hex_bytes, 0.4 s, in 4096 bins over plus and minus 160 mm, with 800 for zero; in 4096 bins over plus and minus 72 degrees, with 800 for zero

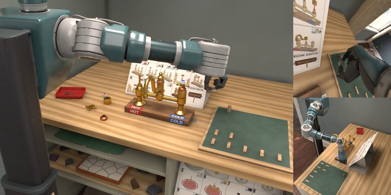R 312 531 1141, 0 100 -1, 93 0 36, 9, tips 18 30 107, 18 62 108, 6 45 65, -10 42 57, -22 42 52. Base. Camera 1512, 1 45 89, 100 -2 0

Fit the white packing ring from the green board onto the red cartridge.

A904D65D6800800800FFF800800800800800800800800800800800800800800800800800800
